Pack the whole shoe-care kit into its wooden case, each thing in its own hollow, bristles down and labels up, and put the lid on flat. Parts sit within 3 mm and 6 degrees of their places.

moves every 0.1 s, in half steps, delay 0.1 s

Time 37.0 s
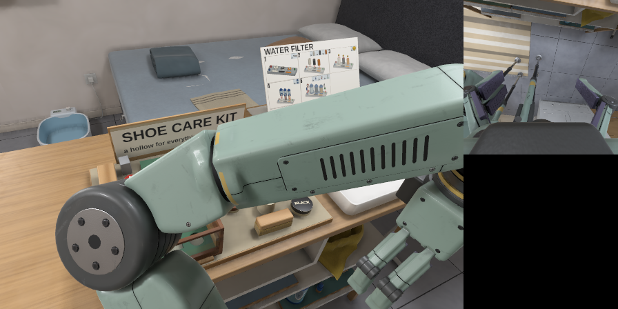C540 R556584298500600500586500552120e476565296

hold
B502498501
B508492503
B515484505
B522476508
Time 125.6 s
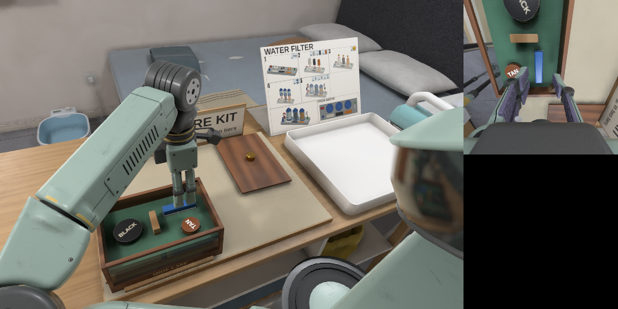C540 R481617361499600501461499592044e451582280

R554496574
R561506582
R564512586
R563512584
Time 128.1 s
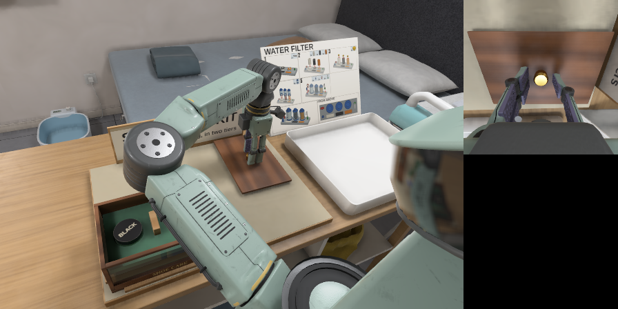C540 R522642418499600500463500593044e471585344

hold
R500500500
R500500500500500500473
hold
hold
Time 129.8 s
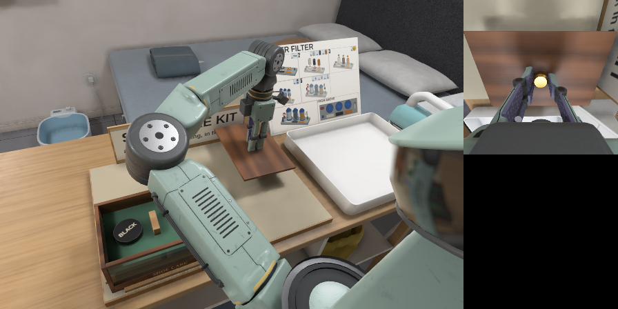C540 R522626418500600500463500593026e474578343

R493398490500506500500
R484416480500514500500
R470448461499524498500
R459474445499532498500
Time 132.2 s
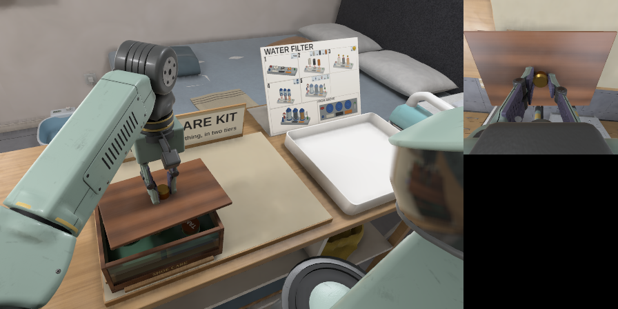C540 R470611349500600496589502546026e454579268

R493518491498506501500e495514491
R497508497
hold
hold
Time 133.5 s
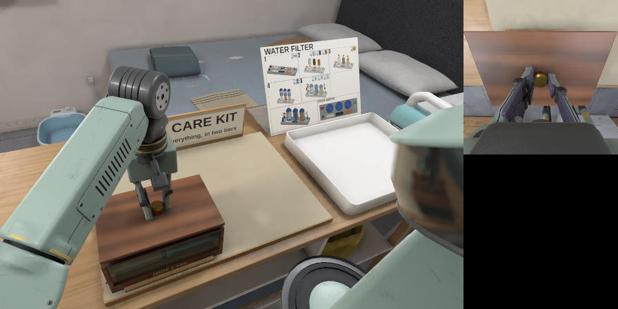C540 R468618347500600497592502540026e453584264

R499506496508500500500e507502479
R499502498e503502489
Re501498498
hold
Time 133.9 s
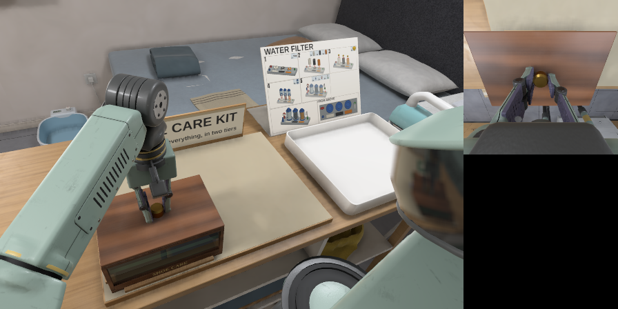C540 R468619347500600501592499540026e454585261

hold
R500502500500500500540
R500502500500500500540
R500500500500500500540
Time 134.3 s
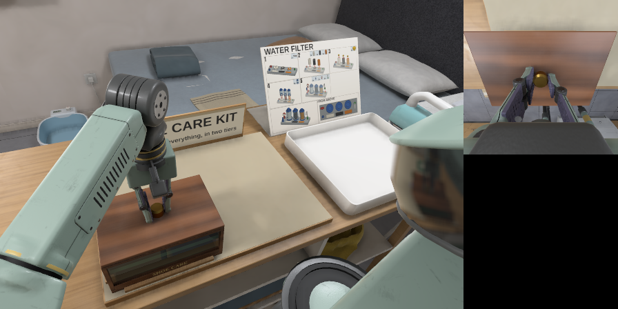C540 R468619347500600501592499540026e454585261

R499500498500500500540
R499500498500500500540
R500500500500500500533
hold
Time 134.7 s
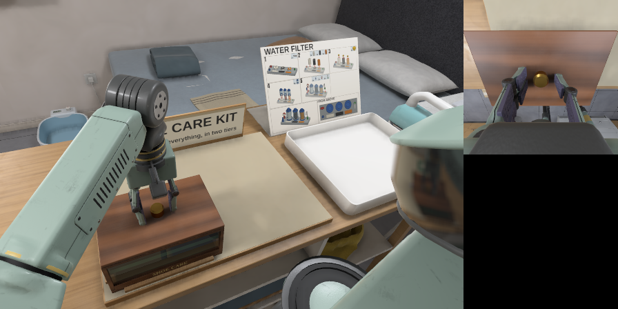C540 R468619346500600501592499540056e454585261

hold
hold
hold
hold
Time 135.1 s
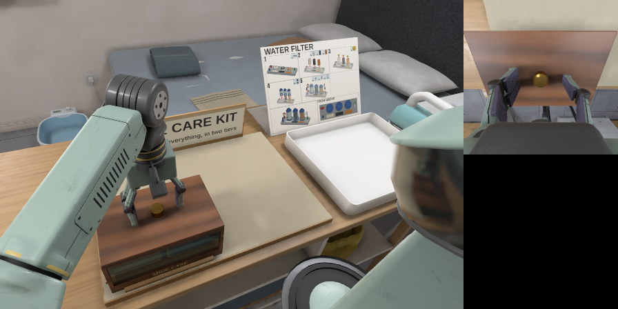C540 R468619347500600501592499540080e454585261

hold
R500492500
R500476500
R500454500
R500432500
R500418500
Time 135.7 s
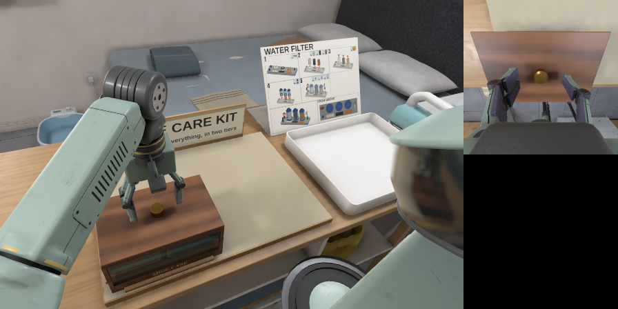C540 R468615347500600501592499540080e454583262

R502418499e516454514
R501426502
R500438500
R500456500
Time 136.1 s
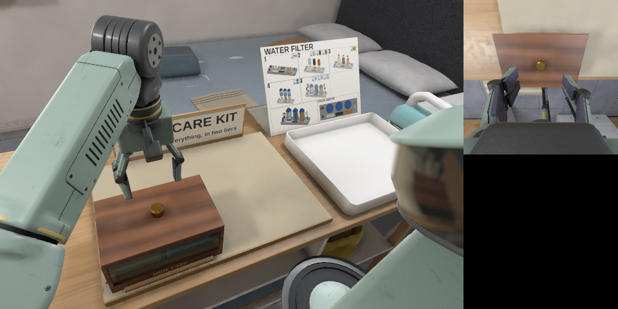C540 R468596347500600501592499540080e458573265

R500482500
hold
R500500500
hold
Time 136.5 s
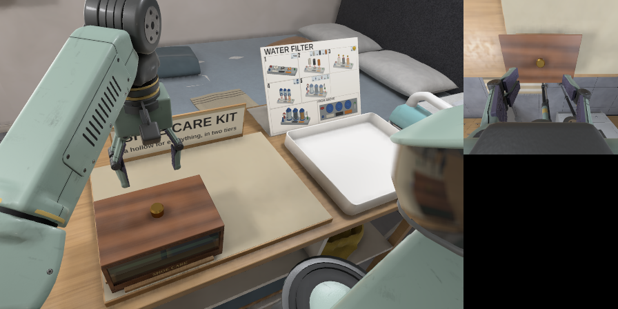C540 R468592347500600501592499540080e458571266

hold
hold
hold
hold
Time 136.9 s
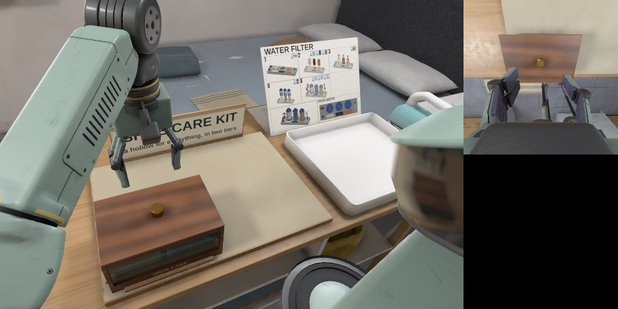C540 R468592347500600501592499540080e458571266

hold
hold
hold
hold
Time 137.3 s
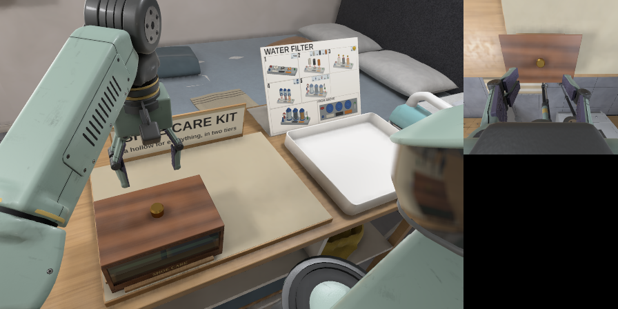C540 R468592347500600501592499540080e458571266

done
